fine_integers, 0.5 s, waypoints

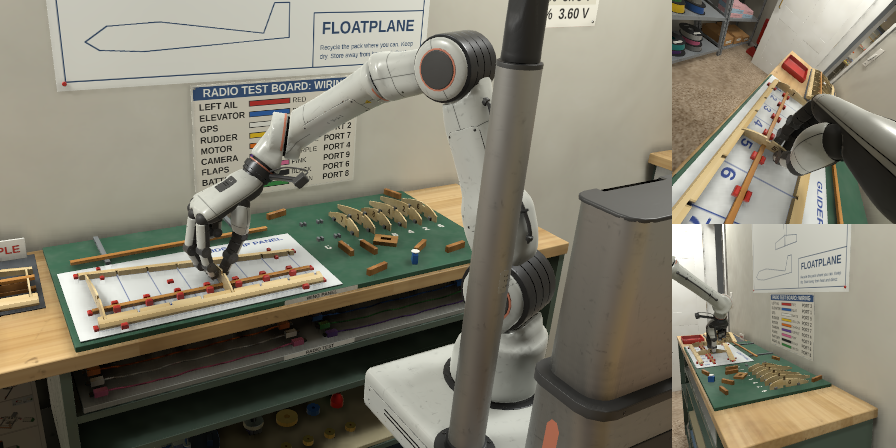R 511 333 45, -1 9 -100, 0 100 9, 3, tips 21 53 177, 34 78 178, 9 78 178, -14 59 83, -31 58 76. Camera -654 720 669, 80 -45 -40, -47 -88 4
51093,33313,4490,32,-31282,-1436,349,2109,5278,17675,3381,7754,17822,939,7760,17823,-1436,5944,8345,-3055,5805,7571

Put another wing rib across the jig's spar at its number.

52207,30781,8751,29,-31277,-1434,1133,2115,5077,17672,3378,8291,17809,939,8315,17823,-1429,5841,8768,-2968,5484,8124
